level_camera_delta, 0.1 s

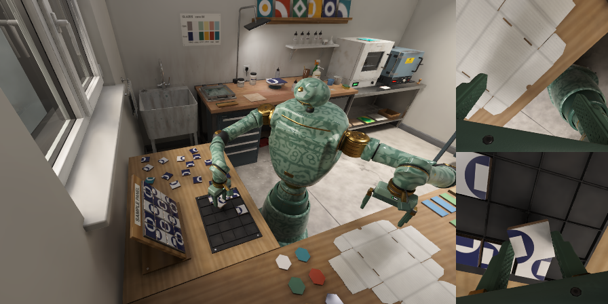R -24 797 675, 0 100 0, -67 0 -74, 49. L 579 618 474, 1 100 0, -77 0 64, 110. Base. Camera 847, 1 59 81, 100 -2 0

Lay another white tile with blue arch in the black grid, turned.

R521500486500518500490 L500500500 B500500500
